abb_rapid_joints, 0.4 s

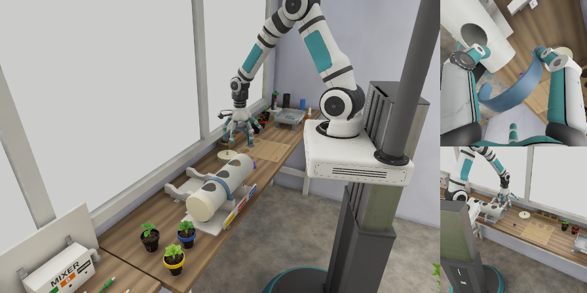R joints 31 26 119 -1 35 77, 448 -238 233, 0 -1 -100, -31 -95 1, 158, tips 0 -73 147, 66 -18 148, 69 95 129, -70 94 130, -64 -17 148. Torso joints 874. Base. Camera 256 979 785, 21 -87 -44, -98 -22 -3
MoveAbsJ [31.4,25.6,119.1,-0.7,35.0,77.3], vmax, fine, tool0;
g_MoveTo 158.1;
Set_thumb [0.0,-73.3,146.7];
Set_index [65.9,-17.8,148.5];
Set_middle [69.3,95.0,129.1];
Set_ring [-69.6,94.5,129.5];
Set_little [-64.2,-17.2,148.4];
Set_torso [874.4];
Set_base [0.0,0.0,0.0];

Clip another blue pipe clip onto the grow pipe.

MoveAbsJ [19.3,21.5,125.0,-0.4,33.4,89.1], vmax, fine, tool0;
Set_thumb [0.0,-73.4,146.6];
Set_index [39.0,-14.8,147.4];
Set_middle [69.7,95.0,129.4];
Set_ring [-69.4,94.4,129.6];
Set_little [-38.4,-14.7,147.3];
